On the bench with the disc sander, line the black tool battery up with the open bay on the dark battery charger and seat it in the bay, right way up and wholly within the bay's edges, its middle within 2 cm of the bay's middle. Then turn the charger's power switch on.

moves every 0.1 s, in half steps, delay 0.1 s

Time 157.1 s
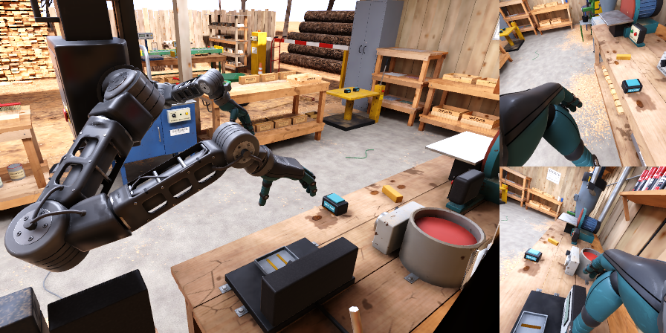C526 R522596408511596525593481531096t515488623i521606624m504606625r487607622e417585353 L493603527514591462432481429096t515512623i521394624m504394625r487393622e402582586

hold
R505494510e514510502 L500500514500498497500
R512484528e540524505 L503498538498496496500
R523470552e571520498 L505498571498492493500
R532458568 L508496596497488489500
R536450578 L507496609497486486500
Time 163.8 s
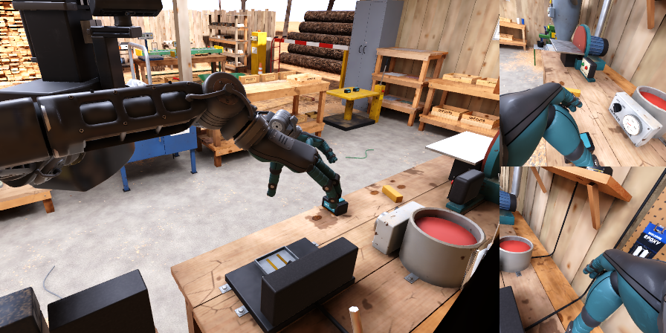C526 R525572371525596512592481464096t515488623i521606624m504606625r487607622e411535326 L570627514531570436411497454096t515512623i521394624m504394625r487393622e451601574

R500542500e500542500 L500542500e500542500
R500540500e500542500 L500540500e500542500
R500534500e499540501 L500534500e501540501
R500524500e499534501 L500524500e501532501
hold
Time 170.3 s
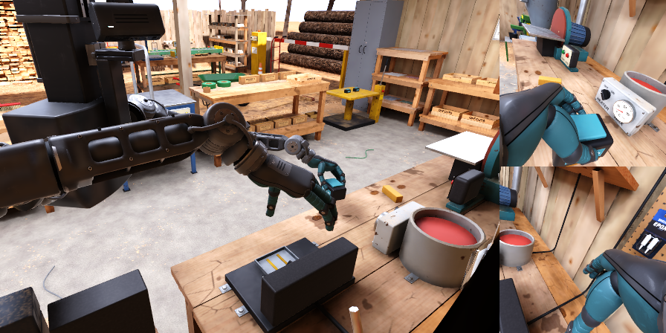C526 R524583371524596512592481464096t515488623i521606624m504606625r487607622e411547326 L581646502519566427404498473053t515489624i521421625m504420625r487420621e461615560

L443496429500540500500
L444498428500540500500
L444500428500540500500
L446500429500538500500
L444500428499538501500
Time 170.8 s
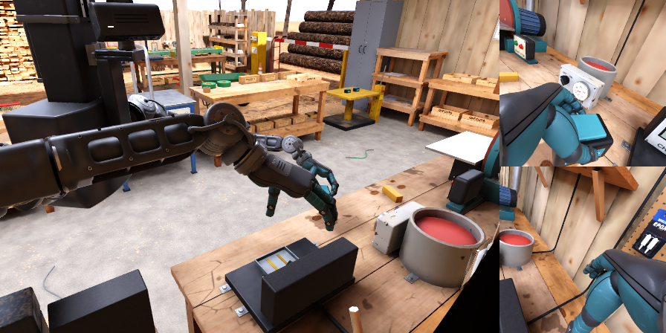C526 R524583371524596512592481464096t515488623i521606624m504606625r487607622e411547326 L565644484493566425400499508053t515489624i521421625m504420625r487420621e461618559

L444500428499540501500e511506477
L444500428500540500500e513504471
L446500429500540500500e515504467
L446500427500540500500e514504461
L444502425500538500500e517504458
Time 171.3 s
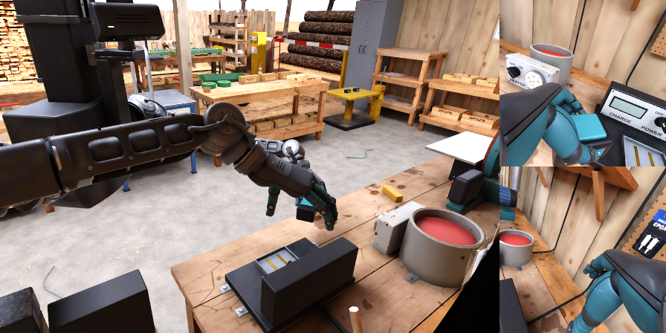C526 R524583371525596512591481464096t515488623i521606624m504606625r487607622e411547326 L550645466468566432409499541053t515489624i521421625m504420625r487420621e463620552

L444500425500538500500e517502456
L446502427500540500500e518500449
L447504425500540500500e520500441
L448508424500538500500e519498436
L451512424500536500500e518496432
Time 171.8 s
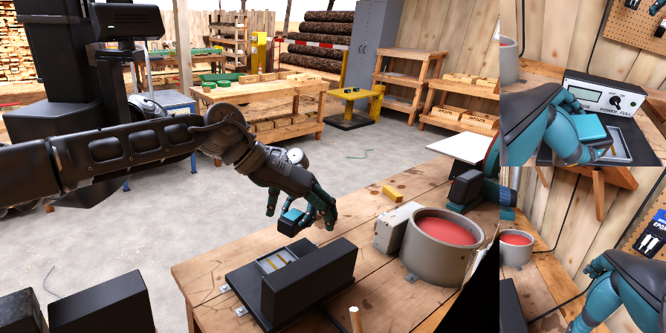C526 R525583371524596512592481464096t515488623i521606624m504606625r487607622e411547326 L534646447446566447429499570053t515489624i521421625m504420625r487420621e468621539

L458514430500530500500e514494436
L466516440500522500500
L475514454
L482510467500504500500
L491504483
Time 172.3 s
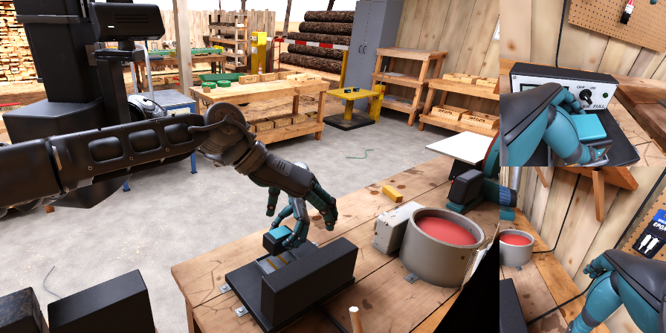C526 R525583371524596512592481464096t515488623i521606624m504606625r487607622e411547326 L523650431435565461447499585053t515489624i521421625m504420625r487420621e470621525

hold
hold
hold
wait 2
L505514494
L510528490
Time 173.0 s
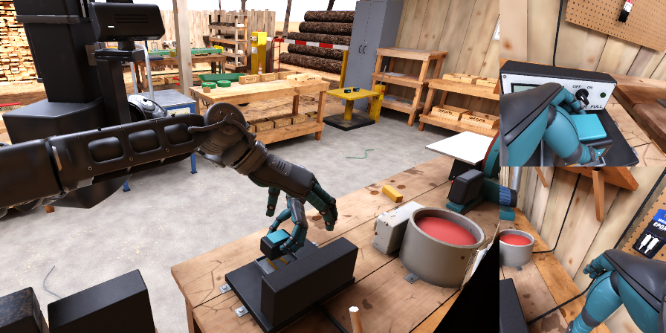C526 R524583371524596512592481464096t515488623i521606624m504606625r487607622e411547326 L522651429435565461447499585053t515489624i521421625m504420625r487420621e470621524

L508538488500498500500
L505536494
L501530499
L503520500
L503508500
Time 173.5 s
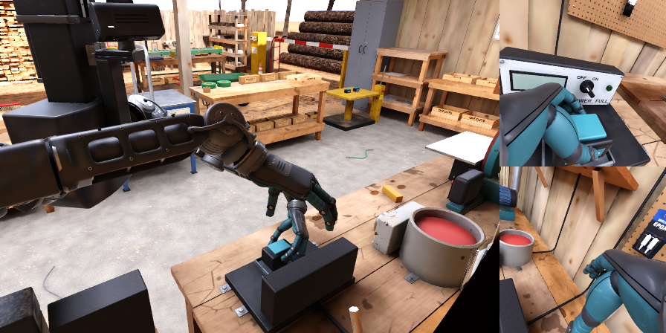C526 R524583371524596512592481464096t515488623i521606624m504606625r487607622e411547326 L523660427436565460447499585053t515489624i521421625m504420625r487420621e469623520

hold
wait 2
L500502500t500476496i500514498m501507498r500503500
Lt499500500i500501500m500501500r500500501
Lt500502500i500498500m500498500r500498500
Lt500503500i500496500m500496500r500496500
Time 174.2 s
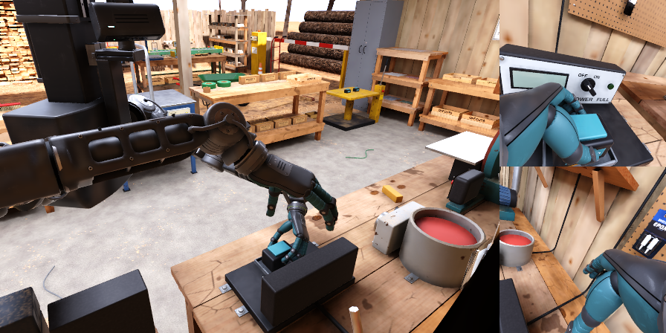C526 R525583371525596512591481464096t515488623i521606624m504606625r487607622e411547326 L523661427436565460447499584056t516491624i521420625m504420625r487420622e469623519

Lt500509499i500490500m500489500r500490499
Lt500510499i500487500m500488500r500489500
Lt500506500i500493500m500494500r500493500
Lt499500501i500499500
L501488501t499501501i500498500m500497500r500496500
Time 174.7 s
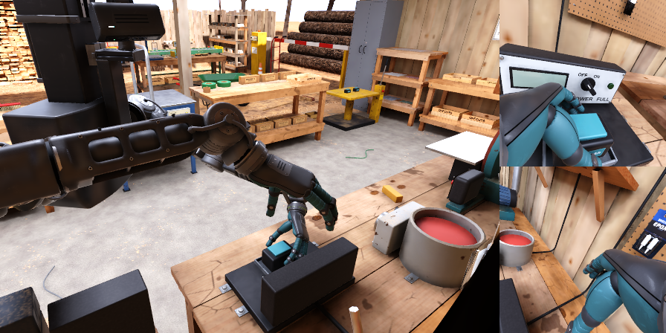C526 R525583371525596512591481464096t515488623i521606624m504606625r487607622e411547326 L523661427436566460447499585078t516501624i521407626m504408625r487408622e469623519

L507466504t500501500m500497500
L510448507501496501500
L510446507503488506500
L506458508506478511500e503494541
L502472507506470514500e497500547
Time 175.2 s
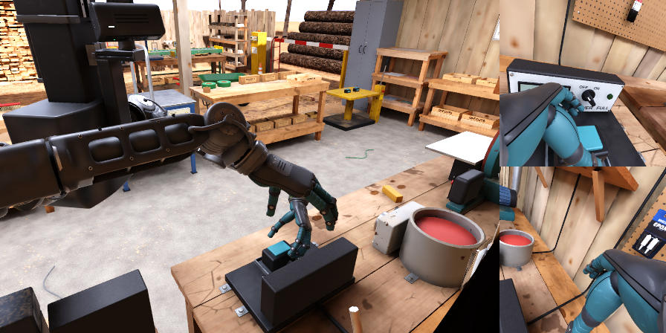C526 R525583371525596512591481464096t515488623i521606624m504606625r487607622e411547326 L525651428436565458442496581081t515501624i521405626m504405625r487405622e470621522

L502480507506466517500e494502547
L502484504506466517500
L501484501506466517500
L501482501506466517500
L500482500509464517500
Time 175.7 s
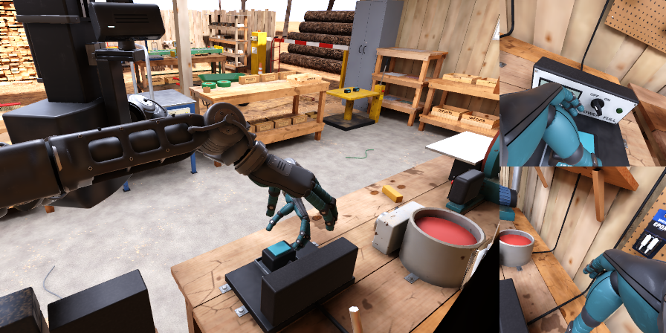C526 R525583371525596512592481464096t515488623i521606624m504606625r487607622e411547326 L526645428443559442421481558081t515501624i521405626m504405625r487404622e469621535

L501482499509464517500
L501482496506464517500
L500484494506466517500
L498484493506466517500
L500484492509466517500
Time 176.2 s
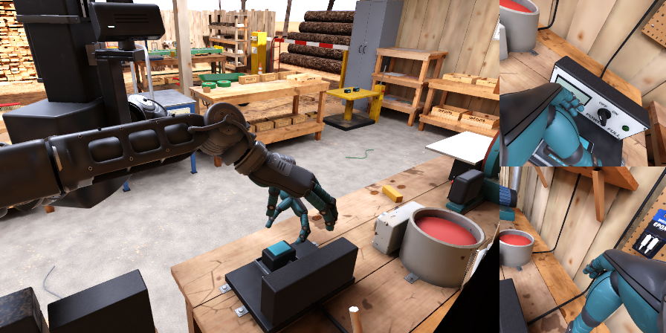C526 R525583371525596512592481464096t515488623i521606624m504606625r487607622e411547326 L526641427454556431411467532081t515502624i521405626m504405625r487404622e469619539

L500486489509464517500
L498486487509464517500
L497488486506464517500e510486493
L498488484506466517500
L498490484506466517500
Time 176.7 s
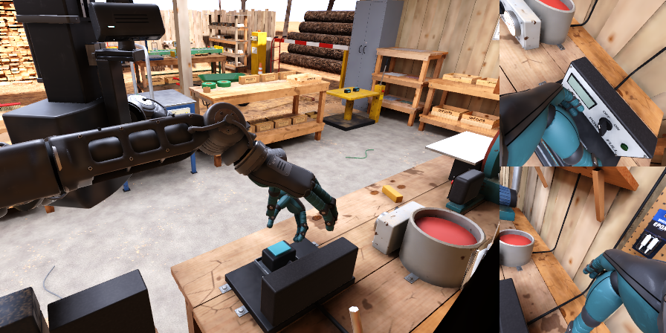C526 R525583371524596512592481464096t515488623i521606624m504606625r487607622e411547326 L527638424469555423412453501081t515502624i521405626m504405625r487404622e470616539

L498492482509466517500
L498494482509464517500
L498494482509464517500
L497494483508466515500
L497494483506470514500
